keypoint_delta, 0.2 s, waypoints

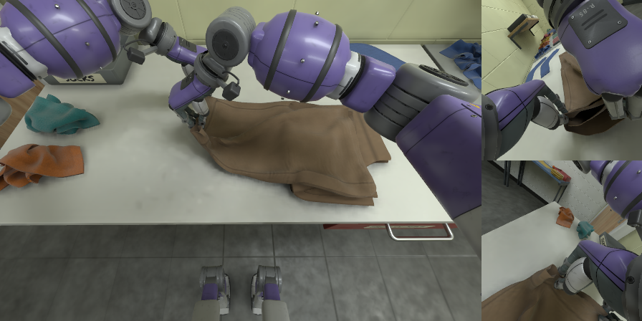R -111 367 296, 3 100 0, -100 3 0, 0, tips 15 35 125, 22 51 126, 3 49 126, -12 47 122. L -99 368 417, 4 100 1, -98 4 -18, 0, tips 17 -43 124, 22 -56 126, 4 -47 125, -12 -47 122. Base. Head 0 62. Camera 1251, 0 88 47, 100 0 0

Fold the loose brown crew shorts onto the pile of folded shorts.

R512474500493501498493499498t506541478i496474486m503485492r500500500 L514473501489499498489501498t504462477i497525488m501511493r500499500 B500500500
